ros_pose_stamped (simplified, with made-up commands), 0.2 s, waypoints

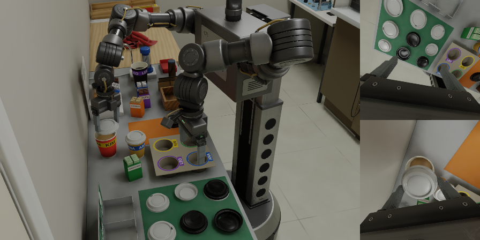R 603 1 163, 11 6 -99, -88 -46 -13, 86. L 434 416 282, 0 0 -100, 0 -100 0, 110. Base. Camera 782 1157 955, -32 -76 -57, -91 41 -3
right_pose: {position: {x: 0.6033, y: 0.0007, z: 0.1631}, orientation: {x: -0.852, y: 0.519, z: -0.033, w: 0.056}}
right_gripper: {position: 0.0860}
left_pose: {position: {x: 0.4339, y: 0.4162, z: 0.2820}, orientation: {x: 1.000, y: 0.000, z: 0.001, w: 0.000}}
left_gripper: {position: 0.1100}
base: {forward: 0.0000, left: 0.0000, turn_left: 0.000}

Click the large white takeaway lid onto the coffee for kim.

right_pose: {position: {x: 0.6125, y: -0.0152, z: 0.1293}, orientation: {x: -0.852, y: 0.519, z: -0.033, w: 0.056}}
right_gripper: {position: 0.0833}
left_pose: {position: {x: 0.4341, y: 0.4158, z: 0.2822}, orientation: {x: 1.000, y: 0.000, z: 0.001, w: 0.000}}
